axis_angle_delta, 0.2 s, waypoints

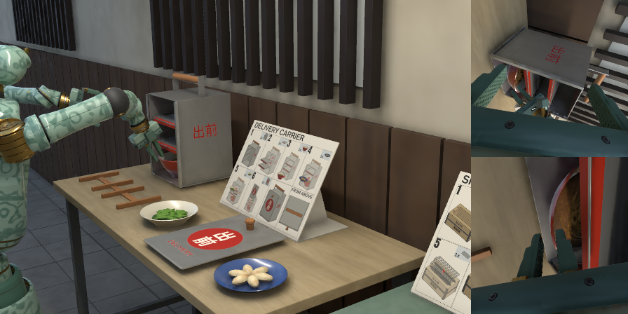R 651 -27 106, 44 -3 -90, 90 7 44, 18. L 539 234 257, 88 -37 -30, 28 -13 95, 110. Base. Camera -270 -2029 680, 51 82 -26, 84 -54 -3

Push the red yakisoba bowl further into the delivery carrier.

right position: -1.9 -0.1 0.4; rotation: -0.67 -0.29 0.68 14.7
left position: 0.0 0.0 0.0
base: 0.0 0.0 0.0
